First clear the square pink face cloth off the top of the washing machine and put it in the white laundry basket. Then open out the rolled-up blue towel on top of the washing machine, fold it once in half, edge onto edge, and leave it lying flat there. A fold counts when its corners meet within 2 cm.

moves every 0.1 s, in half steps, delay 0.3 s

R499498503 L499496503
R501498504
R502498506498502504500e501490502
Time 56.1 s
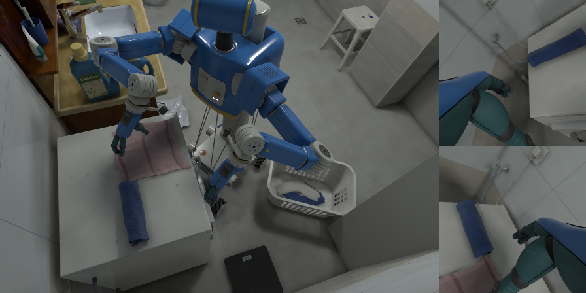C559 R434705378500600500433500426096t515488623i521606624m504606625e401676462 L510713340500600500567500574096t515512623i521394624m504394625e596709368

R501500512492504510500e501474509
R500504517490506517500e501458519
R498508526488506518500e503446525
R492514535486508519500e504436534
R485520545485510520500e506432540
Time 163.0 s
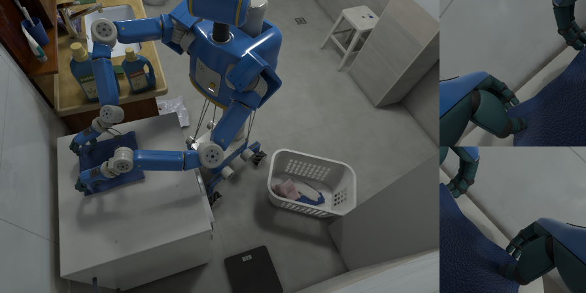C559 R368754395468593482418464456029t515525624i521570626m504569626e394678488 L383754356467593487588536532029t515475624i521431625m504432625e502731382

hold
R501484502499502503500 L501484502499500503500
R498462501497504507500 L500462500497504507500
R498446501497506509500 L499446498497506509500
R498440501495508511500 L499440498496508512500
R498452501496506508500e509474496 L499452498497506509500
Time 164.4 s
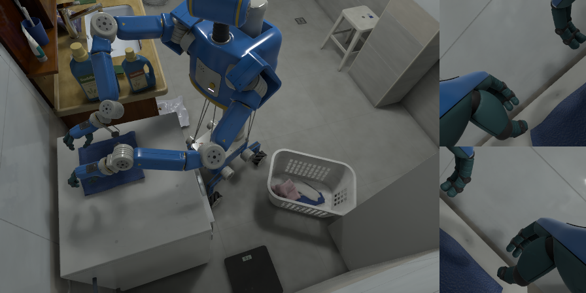C559 R367742395461590481419457461030t516524624i521569626m504569625e396672489 L382742356459590486586543527030t515476624i521430625m504430625e503728380

R586448526506500488500 L588448525504502488500
R587458527506500488500 L589458526504502485500
R591468529506500488500 L593468528504500485500
R594474530506500488500 L598472532505500487500
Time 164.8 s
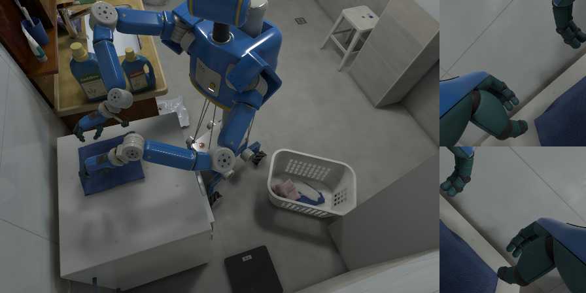C559 R382731400467593484416463460030t516524624i521569626m504569625e397662492 L397731360465593489589537528030t515476624i521430625m504430625e513726374

R597476530506500488500 L598476532505500487500
R598478529506500488500 L598478532505500487500
R597478530506500488500 L598478532504500485500
R588480529506500488500e524476486 L591480529504500488500
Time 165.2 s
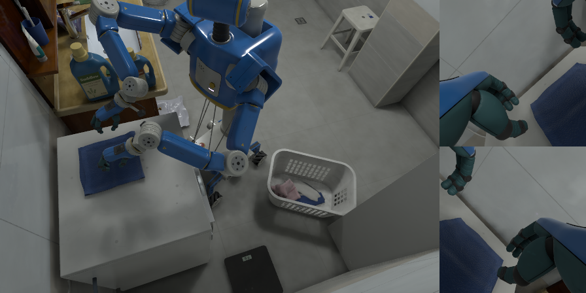C559 R401724406475596488413472459030t516524624i521569626m504569625e400656493 L416724366473596491592528528030t515476624i521430625m504430625e525724369

R557486519 L557486519502500492500
L523492508
R499498503
hold
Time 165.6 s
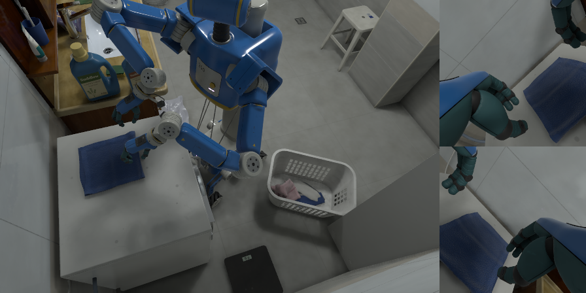C559 R421720412483598492411481458030t516524624i521569626m504569625e404651491 L436720372482598494594519529030t515476624i521430625m504430625e537722366

L498498504
hold
hold
L502496506
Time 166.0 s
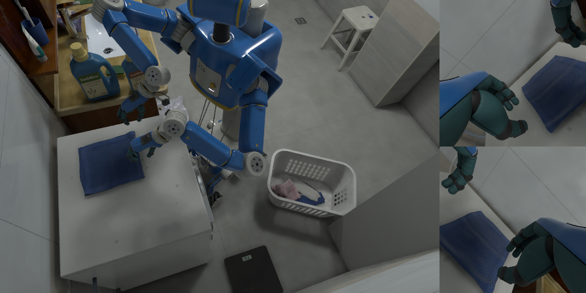C559 R424720413484598493411482458030t516524624i521569626m504569625e406650490 L439720373483598494594518529030t515476624i521430625m504430625e538721366

R499498503
hold
hold
hold
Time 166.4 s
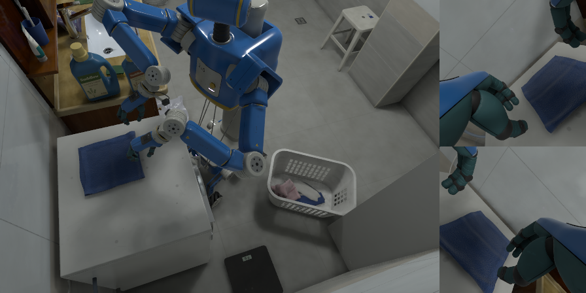C559 R424720413484598493411482458030t516524624i521569626m504569625e405650490 L439720373483598494594518529030t515476624i521430625m504430625e538721366

hold
hold
hold
hold
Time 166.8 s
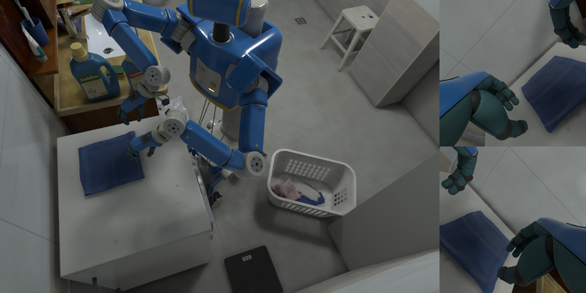C559 R424720413484598493411482458030t516524624i521569626m504569625e405650490 L439720373483598494594518529030t515476624i521430625m504430625e538721366

hold
hold
hold
hold
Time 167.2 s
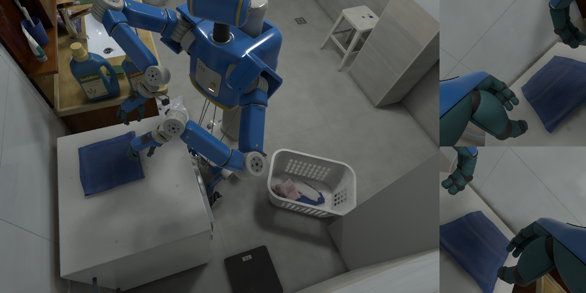C559 R424720413484598493411482458030t516524624i521569626m504569625e405650490 L439720373483598494594518529030t515476624i521430625m504430625e538721366

done
